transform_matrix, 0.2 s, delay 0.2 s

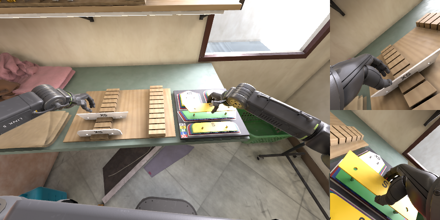R 564 -191 90, 1 9 -100, 98 17 3, 49, tips 13 9 104, 18 70 106, 3 70 105, -11 70 102, -23 67 92. L 500 393 100, 2 -11 -99, -99 -13 0, 14, tips 12 -26 105, 20 -53 106, 5 -53 105, -9 -34 55, -18 -33 50. Base. Head 4 51. Camera 129 6 582, 63 5 -78, 8 -100 0
right matrix: -0.175 0.984 0.012 0.564 0.981 0.173 0.089 -0.191 0.085 0.027 -0.996 0.090; gripper: 0.049; thumb: 0.013 0.009 0.104; index: 0.018 0.070 0.106; middle: 0.003 0.070 0.105; ring: -0.011 0.070 0.102; little: -0.023 0.067 0.092
left matrix: 0.129 -0.992 0.017 0.500 -0.985 -0.130 -0.112 0.393 0.113 -0.003 -0.994 0.100; gripper: 0.014; thumb: 0.012 -0.026 0.105; index: 0.020 -0.053 0.106; middle: 0.005 -0.053 0.105; ring: -0.009 -0.034 0.055; little: -0.018 -0.033 0.050
base: 0.000 0.000 0.000
head: 0.076 0.890

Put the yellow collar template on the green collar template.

right matrix: -0.165 0.986 -0.013 0.564 0.982 0.166 0.092 -0.194 0.093 0.003 -0.996 0.069; gripper: 0.034; thumb: 0.012 0.023 0.103; index: 0.017 0.063 0.105; middle: 0.003 0.066 0.104; ring: -0.011 0.067 0.102
left matrix: 0.129 -0.992 0.017 0.500 -0.985 -0.130 -0.112 0.393 0.114 -0.003 -0.994 0.100; middle: 0.005 -0.052 0.105
head: 0.078 0.890
